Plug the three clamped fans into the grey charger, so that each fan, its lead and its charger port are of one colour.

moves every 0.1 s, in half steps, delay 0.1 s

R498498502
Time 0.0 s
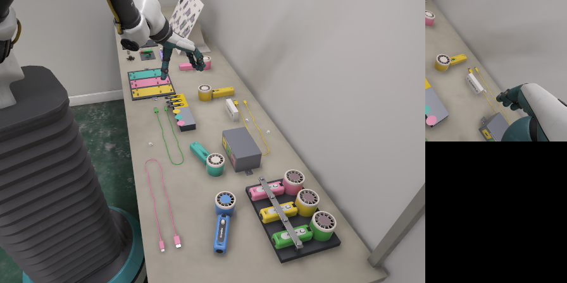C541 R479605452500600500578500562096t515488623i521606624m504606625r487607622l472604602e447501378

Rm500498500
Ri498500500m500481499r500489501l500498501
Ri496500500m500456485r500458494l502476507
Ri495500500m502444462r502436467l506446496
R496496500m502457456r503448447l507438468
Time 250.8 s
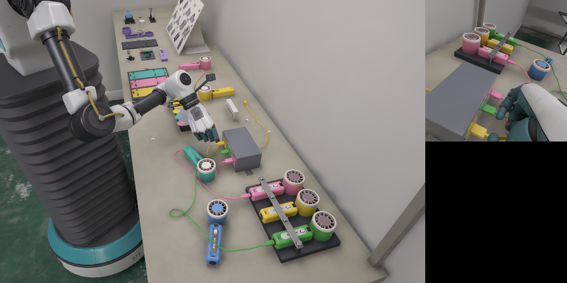C541 R506663442537592511532498405010t518529606i518565608m507543572r490540563l479539556e422618405

hold
Rr500500501
Rl500500501
R501492506500498500500t500499500m500500501
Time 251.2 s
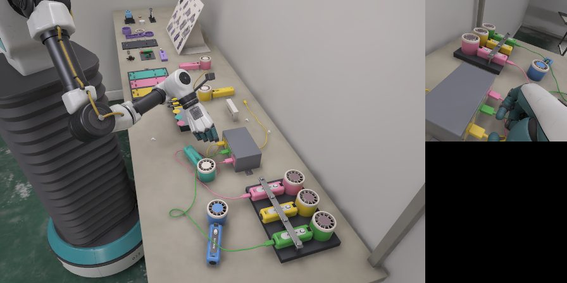C541 R506663442537592511532498405010t518529606i518565608m507544574r490540566l479539559e422618405

R504482511500492500500
R509466520500484502500
R516450529497474504500
R524448544497466504500
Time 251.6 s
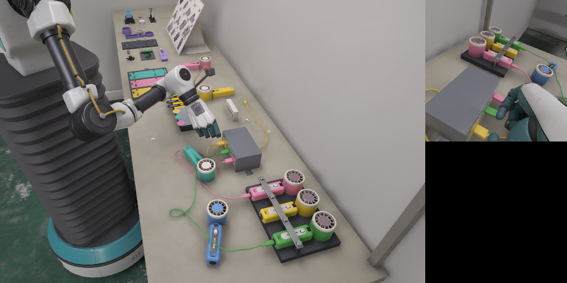C541 R508657445535593515543498410011t518528606i518565608m507544574r490540566l479539560e426614402

R530464557497464504500
R534480568498462502500
R539490575498462502500
R541496577498462502500
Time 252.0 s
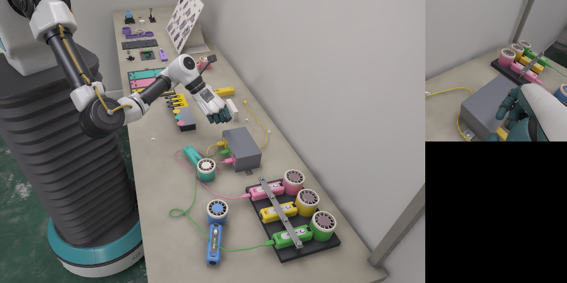C541 R515652458528594521565498424011t518528606i518565608m507544574r490540566l479539560e429618409

R540498579496462501500
R541498577496462501500
R541496577498464502500
R539496575498464502500
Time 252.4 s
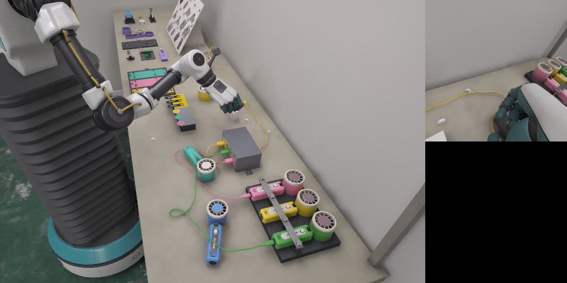C541 R524652475520595525583498444011t518528606i518565608m507544574r490540566l479539560e432624425

R539498577498462502500
R539498577498462502500
R539496575496462501500
R539496575496464501500
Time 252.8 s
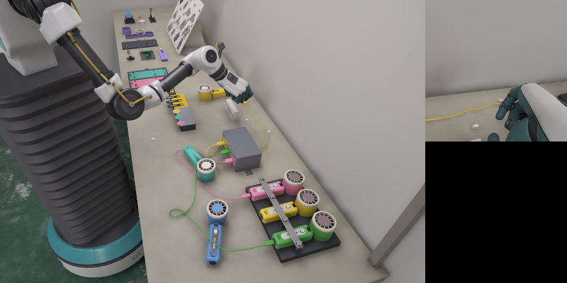C541 R532652490510596527595499469011t518528606i518565608m507544574r490540566l479539560e438625440

R539496577498464502500
R537502575498462502500
R534510568498462500500
R530526557498464500500
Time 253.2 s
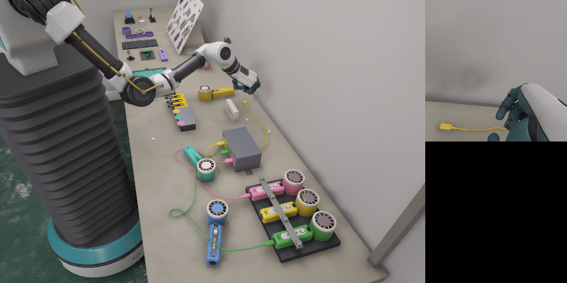C541 R540654506501596527600500495011t518528606i518565608m507544574r490540566l479539560e444621455

R523544546496466499500
R515546533496472499500
R507536519498480500500
R503520509500488498500
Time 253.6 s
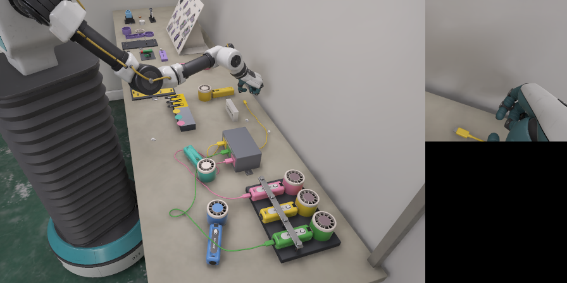C541 R544663514496597524599500516011t518528606i518565608m507544574r490540566l479539560e448617463

hold
hold
R496496499
hold
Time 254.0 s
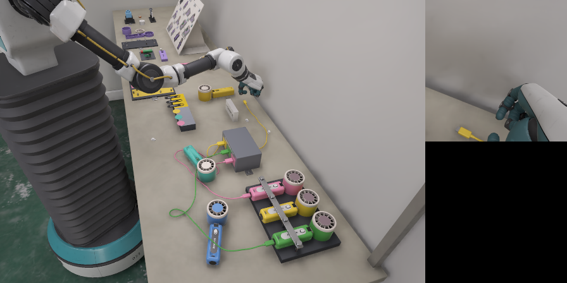C541 R544664514496597525598500518011t518528606i518565608m507544574r490540566l479539560e448617464

hold
hold
hold
R496496497
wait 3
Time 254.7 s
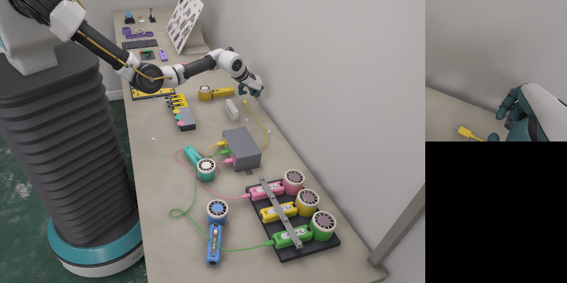C541 R544664514496597525598500518011t518528606i518565608m507544574r490540566l479539560e448617463

R497504506
R494514511
R492532523
R491548529
R491554531
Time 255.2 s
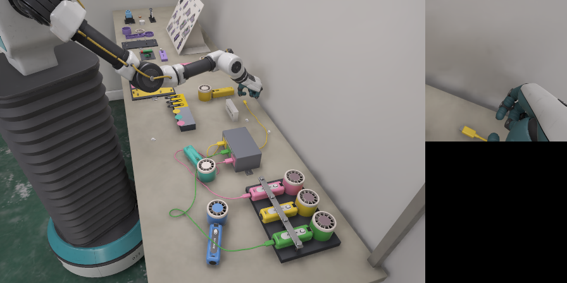C541 R544669517496597525598500518011t518528606i518565608m507544574r490540566l479539560e448616469

R492550525
R494538515500500500500
R495530505
R496518499
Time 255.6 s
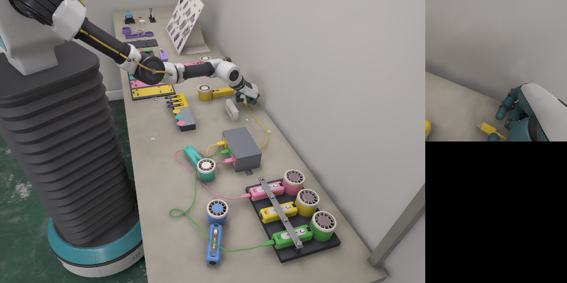C541 R543680521495597525598500518011t518528606i518565608m507544574r490540566l479539560e449613475

R496510499
hold
hold
Ri499501500
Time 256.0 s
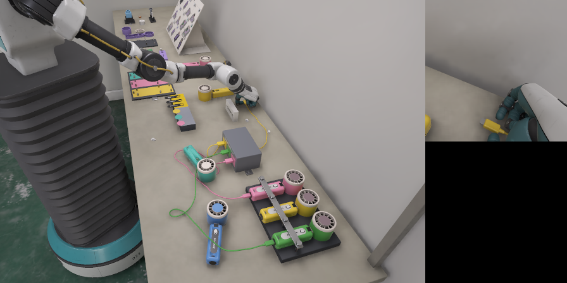C541 R543682521495597525598500518011t518528606i518565608m507544574r490540566l479539560e449612476

Rt500500501
R496498499
Rt500505501i500495501
hold
Ri501495500
Ri501494500
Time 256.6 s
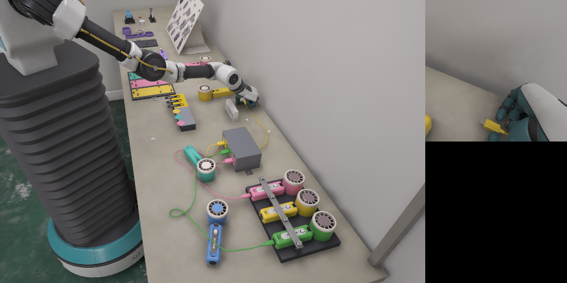C541 R543682521496597525598500518005t518532607i518561608m507544574r490540566l479539560e449612476

Ri501494500
Rt500498500
Rt500500499i500499499
Rt500503498i500497497m500500497r500500498l500501498
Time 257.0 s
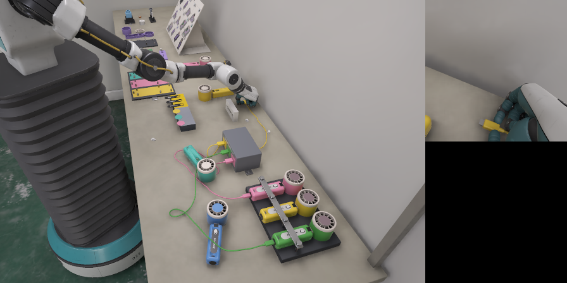C541 R543682522496597525598500518003t518532607i519557609m507544575r490540566l479539560e449612476

Rt501507496i501495496r500500497l501500497
Rm500500497l501501497
Rt500507497i501492496m500500497r500500497l501501497
Rm500500497r500500497
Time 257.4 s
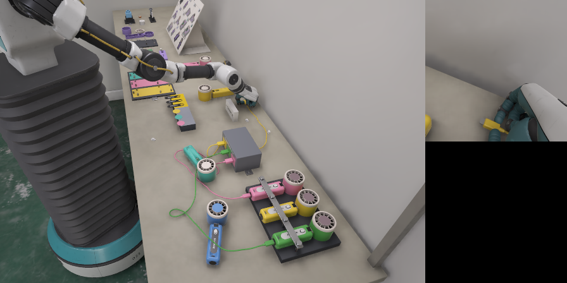C541 R543682521496597525598500518001t518534605i519557607m507544571r490540563l479540557e449612476

Rm500500497l500500498
Rm500500497r500500497l500500498
hold
Rt500507497i502491496m500500497r500501497l500501498
R496494499t500508496m500500497l500501498
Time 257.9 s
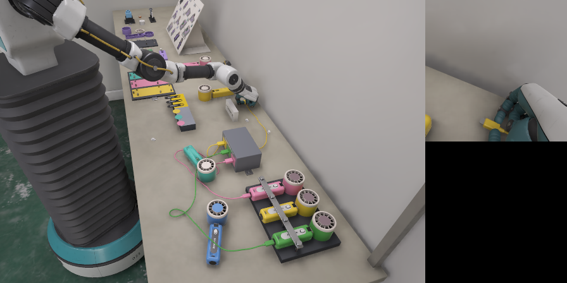C541 R543682521496597525598500518001t518534606i518557608m507544567r490540559l479540553e449612476

R496486499m500500497r500501498
R496474499t500507497i501492496r500501498l500501498
R496458497500504500500t500504498i500495497m500501498
R489436494500510500500t500502499r500501499
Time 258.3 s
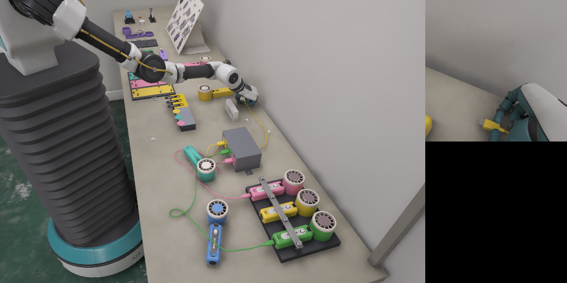C541 R542679521495597525598500518001t517534606i519557608m507544564r490542556l478542551e448615474

R479416493500518500500m500501500
R473402490500524500500t500503498l500500501
R470392487500526500500t500504498i501494497
R470388487500528500500t501505497i502493496r499501500
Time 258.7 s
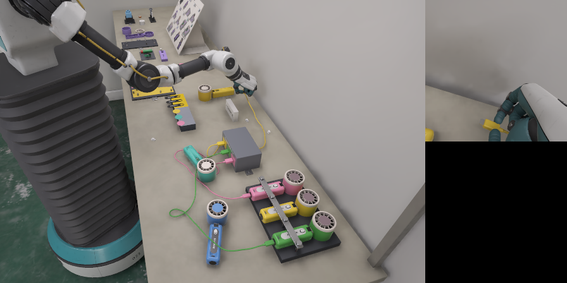C541 R539662519499597525600500504002t518534606i518557608m507545563r490542556l478542551e443621467

R472386488500528500500t501506497i502492495m500500499
R470388487500528500500t501507497i502491495l501500500
R466392487500528502500t500508496i501490494
R456404483500528502500
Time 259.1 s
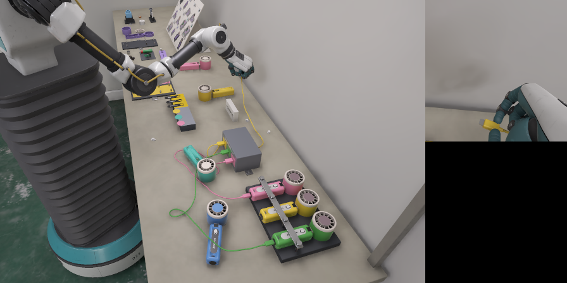C541 R532637516505597525598500481002t518534606i519557608m507545562r490543556l478542551e442621468

R447422478498528502500
R430446469498528502500t501508496
R415466461500528500500
R404484451500528500500
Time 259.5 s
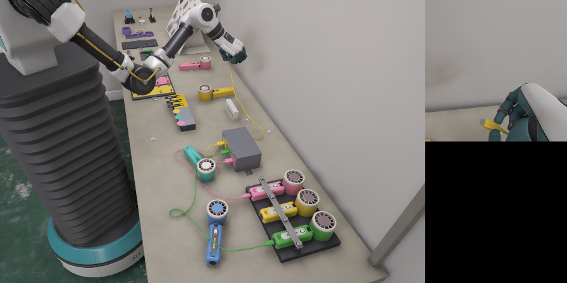C541 R521626511509597523593500464002t518534606i518557608m507545562r490543556l478542551e436624469

R401492444500528502500
R406498437498528500500
R412500430498528498500
R415500424499526494500
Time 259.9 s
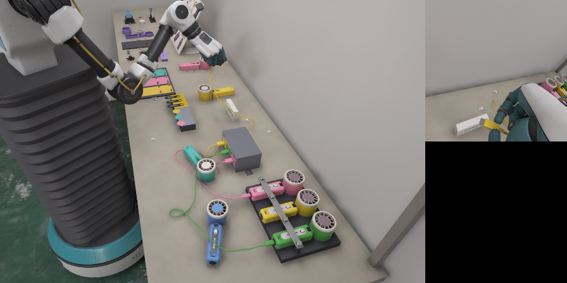C541 R500625496516597521583499444002t518534606i518557608m507545562r490543556l478542551e424632464

R415500420498526490500
R420500417498526488500
R426500416498524488500
R435502411498524486500
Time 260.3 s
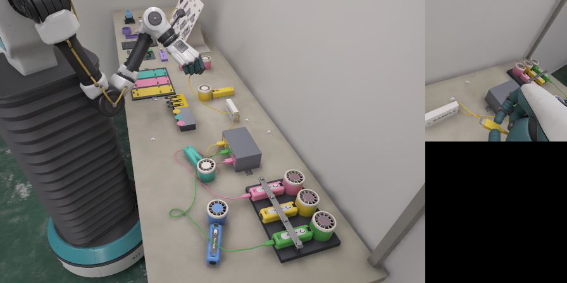C541 R486625481526595517572493431002t518534606i518557608m507545562r490543556l478542551e408637453

R444502404498524484500
R457510410498522488500
R467522424497522491500
R479524452499516496500t500505498i501493496
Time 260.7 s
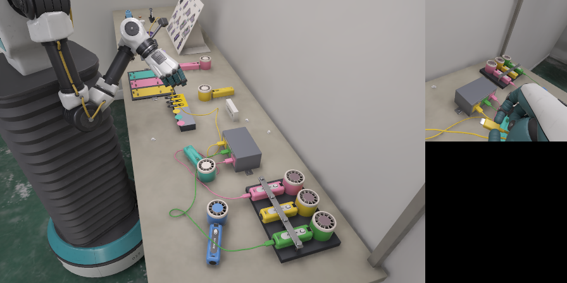C541 R476627462538592512559486420002t518534606i518557608m507545562r490543556l478542551e397636431

R491512482t500502499i501495497
Rm500500501
hold
R499498504
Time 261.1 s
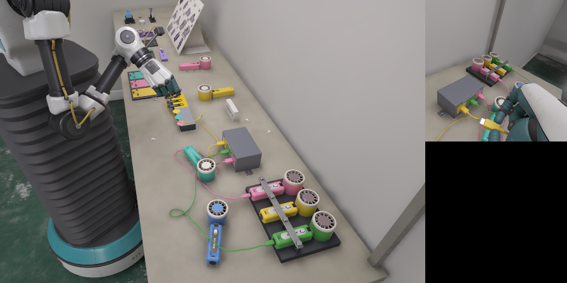C541 R474630457540591509554485417002t518534606i518557608m507545563r490543556l478542551e395635426

hold
hold
B499498498
B495494492
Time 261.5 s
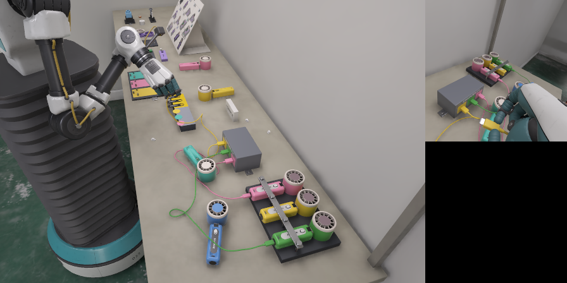C541 R474630457539591509554485418002t518534606i518557608m507545563r490543556l478542551e395635426

B490487484
B484481477
B480475471
B477472467
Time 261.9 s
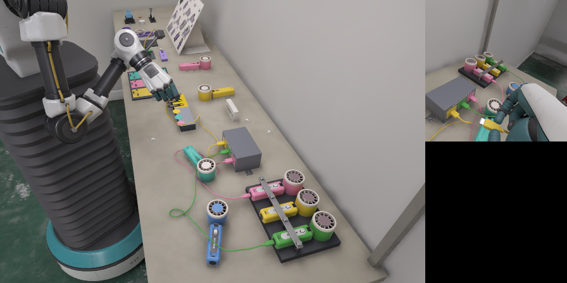C541 R474630444540592507550485415002t518534606i518557608m507545563r490543556l478542551e393634413

B475470463
B474469462
B475470463
B477472465
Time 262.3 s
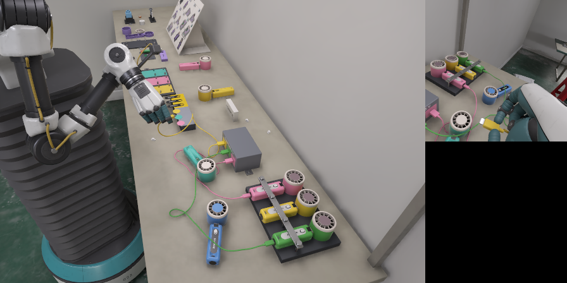C541 R470630413540591503540485410002t518534606i518557608m507545563r490543556l478542551e387635394

B480475469
B483479475
B487484482
B493491489
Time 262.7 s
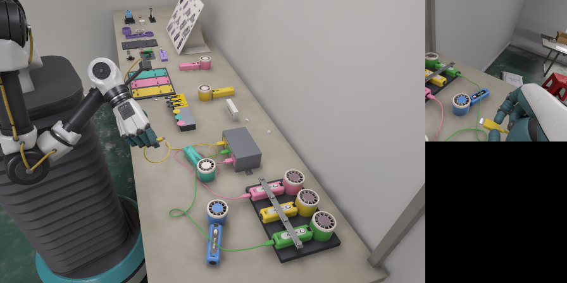C541 R465630391541591499532485407002t518534606i518557608m507545563r490543556l478542551e381635381

hold
hold
hold
hold
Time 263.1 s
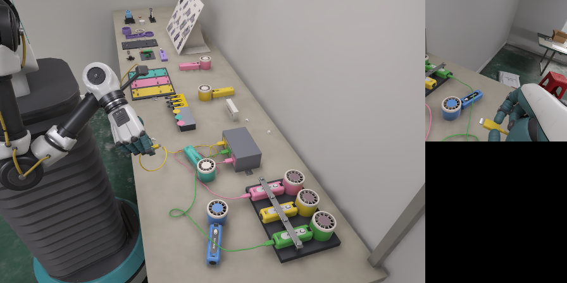C541 R465630389541591499531485406002t518534606i518557608m507545563r490543556l478542551e381635380

hold
hold
hold
hold
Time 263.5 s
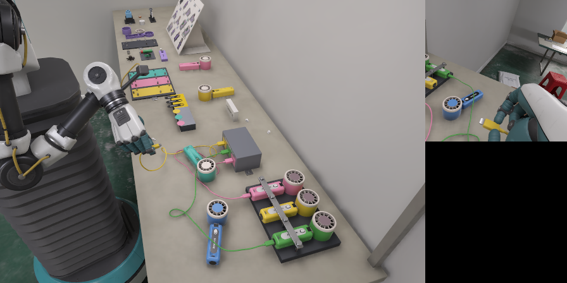C541 R465630388540591499531485406002t518534606i518557608m507545563r490543556l478542551e381634378

R513494505494500501500
R530490501488502501500
R558482494478502502500
R579476485470502503500
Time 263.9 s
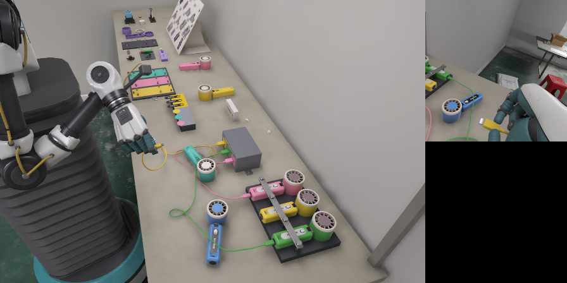C541 R471628387540591491531478408002t518534606i518557608m507545563r490543556l478542551e388635379

R590474480466504504500
R594476474468504504500
R593478464474502503500
R587480452480502502500
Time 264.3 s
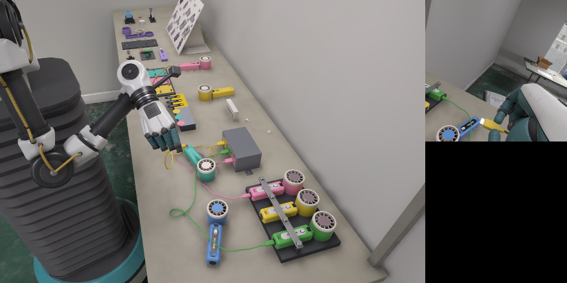C541 R490624380536588470530459414002t518534606i518557608m507545563r490543556l478542551e408631377

R584484440488500501500t499504498i501494496
R579488433494500501500t499505497i501493495
R575494429t500506497i502492495
R569502434504500500500t500507497i502491495m500500499
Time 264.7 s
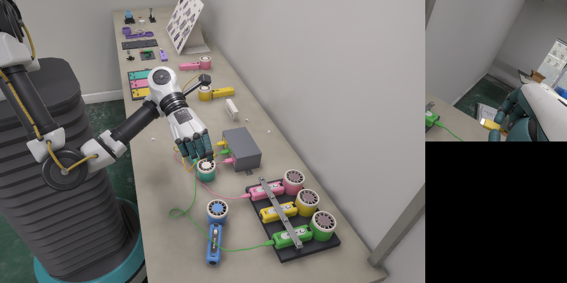C541 R505622368535587465530454416002t518534606i518557608m507545563r490543556l478542551e420620363

R557520449510500501500t500508496i502490494
R543538467516502500500
R527562487522504502500
R516578498527504505500
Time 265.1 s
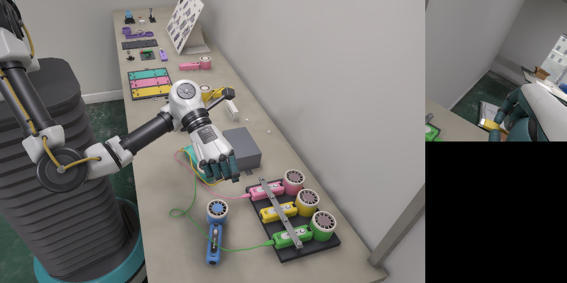C541 R516628358534590472529462412002t517534606i518557608m507545562r490543556l478542551e423614357

R511588505529504505500
R511588507529504505500
R509590507531504505500
R509588507529504505500
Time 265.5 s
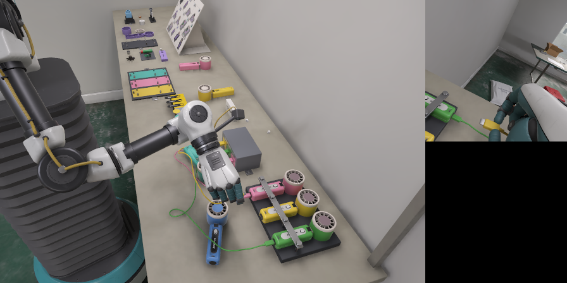C541 R519647359530595490527482405002t517534606i518557608m507545562r490543556l478542551e422616360

R513582509525504505500
R519574510521502504500
R525564511
R529554511
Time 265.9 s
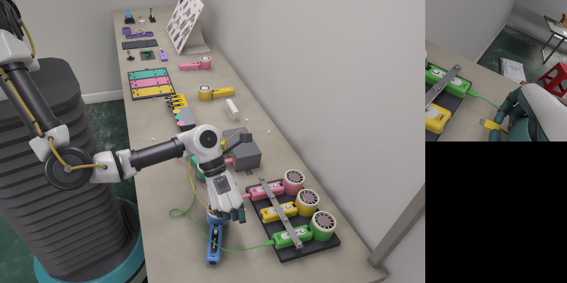C541 R523664361526596506525499403002t517534606i518557608m507545562r490543556l478542551e424620367

R532542513
R529532511
R523520510
R515508506t501506497i502492495
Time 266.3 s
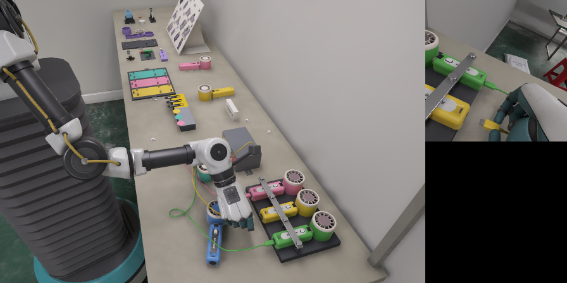C541 R530674363526596506525499403002t517534606i518557608m507545562r490543556l478542551e429621377

R506500503t500503498i501494496l500500499
Rt500502499i501495497
Rm500500501
Rl500500501
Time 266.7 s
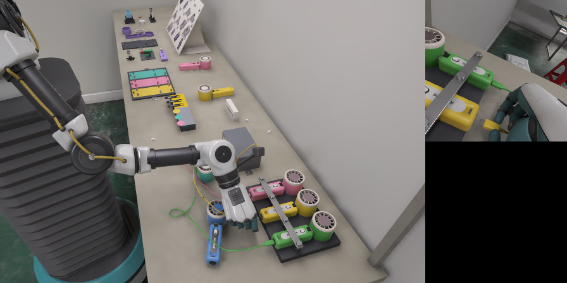C541 R531675364526596506525499403002t518534606i518557608m507545562r489543556l478542551e430621379

hold
hold
hold
R498496502502506496500
R498496502503510492500
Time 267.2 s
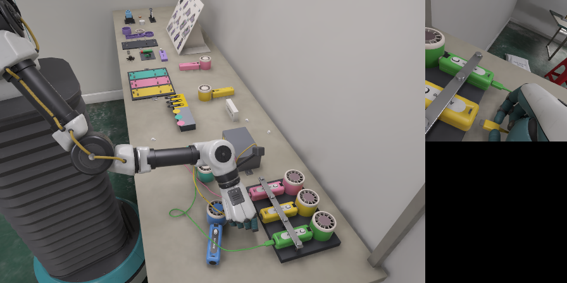C541 R531674364527596506525499403002t518534606i519557608m507545563r489543556l478542551e430621379

R500496504
hold
R502496502
R502496502
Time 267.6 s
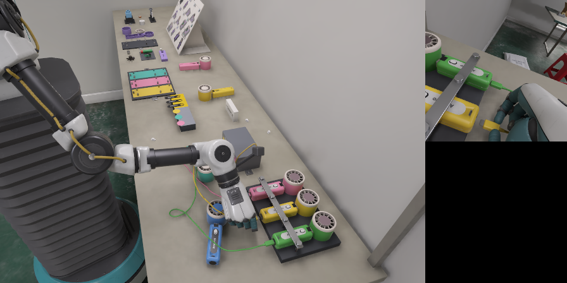C541 R531674364530595506521499402002t518534606i519557608m507545563r489543556l478542551e430621379

R504496504
hold
R502496502
R502496502
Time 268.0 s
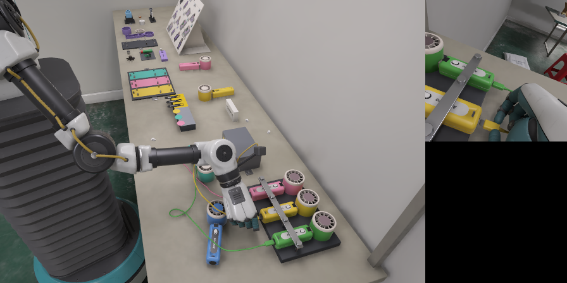C541 R532674364530595506521499402002t518534606i519557608m507545563r489543556l478542551e431621380

hold
R500496502
hold
hold
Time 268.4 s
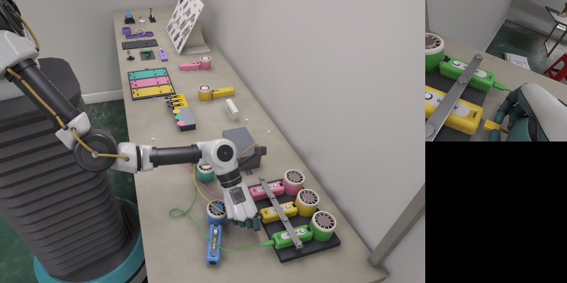C541 R533674364530595506521499402002t517534606i519557608m507545563r489543556l478542551e432621381

Rt500504498i501494497
Rt500503498i501495497
R500496502t501507497i502491495m500500501r500499501l501499500
R502496504t501509496i502490494
Rt501510495i502488493m499500500r501500500l501500500
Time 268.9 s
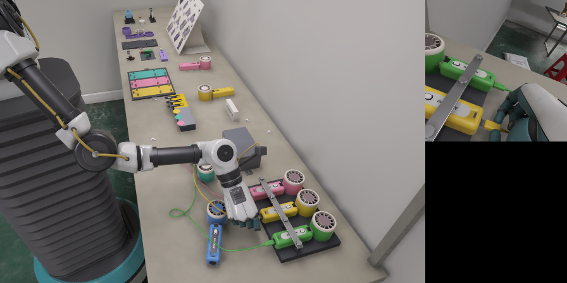C541 R533674364530595506521499402002t517534606i519557608m507545564r490542557l478541552e432621381

R503496506t502513493i503486491m500500499r500501499
Rt502515492i502484489
Rt503517491i501483488
Rt504519489i504481486
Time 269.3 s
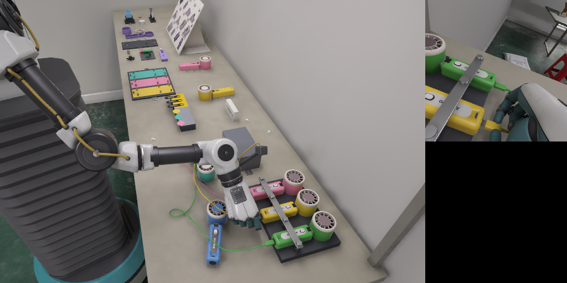C541 R533674365530595506521499402001t517534606i519557608m507545563r490543556l478542551e432621381

Rt504521487i504479484
hold
hold
R502498502500498500500l500500499
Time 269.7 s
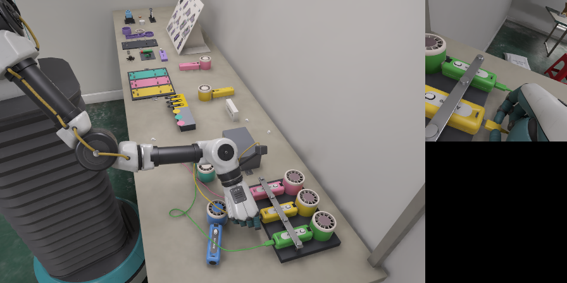C541 R533674365530595506521499402002t517534606i519557608m507545563r490543556l478542551e432621381

R504498502
R504496504
R504496504
hold
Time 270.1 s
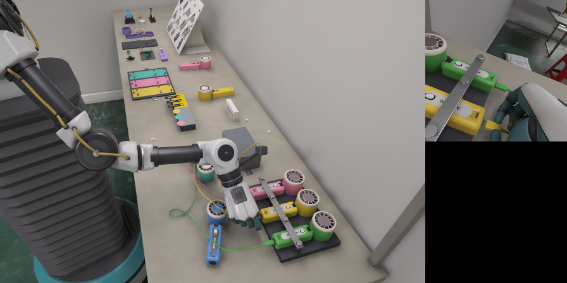C541 R533674365530595506522499402001t516534606i519557608m507545563r490543556l478542551e433621382

hold
R507498505
hold
hold
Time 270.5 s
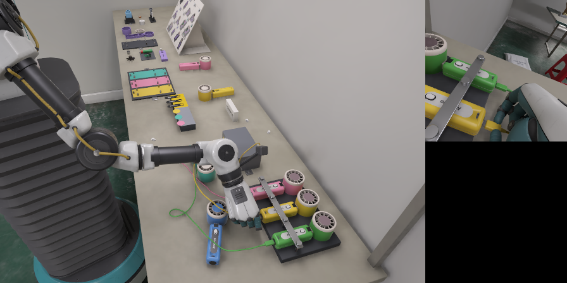C541 R534674365530595506522499402001t516534606i519557608m507545563r490543556l478542550e433620382

R505496506
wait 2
R507496505
hold
R509496507
hold
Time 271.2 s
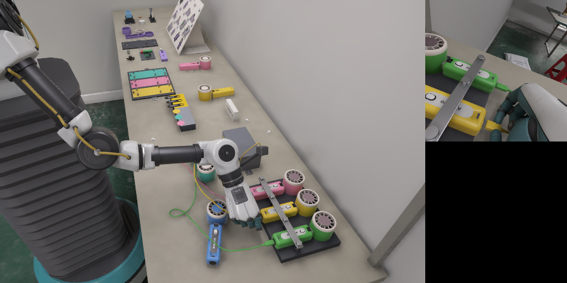C541 R534674365530595506522499402001t516534606i519557608m507545563r490543556l478542550e433620382

hold
hold
hold
R502496502
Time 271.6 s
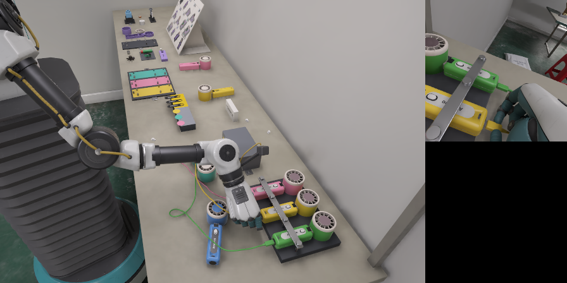C541 R534675365530595506522499402001t516534606i519557609m507545563r490543556l478542550e434620383

R498496500t505516491i504483488
R498498500t502506498i501494497
R498498500t500499500i500501500
Rt500497500i500503500
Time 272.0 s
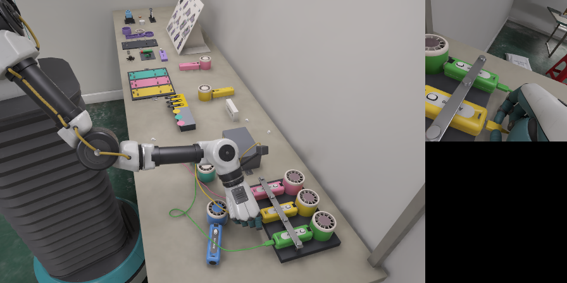C541 R534674365530595506522500402002t516534606i518557609m507545563r490543556l478542550e433620382

Rt500495501i500504500
hold
Rt500498500i500503500m500500501
Rt501502499m500499505r500500503l500499501
